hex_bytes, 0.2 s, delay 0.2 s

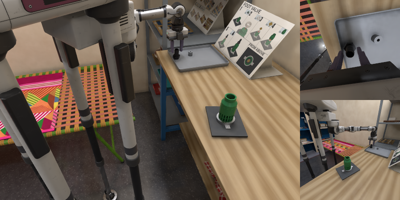R 136 561 1177, 1 100 0, 96 -1 28, 43. Base. Camera 621, -2 62 79, 100 4 0

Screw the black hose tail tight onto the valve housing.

7FF7FD8248008008009CD800800800
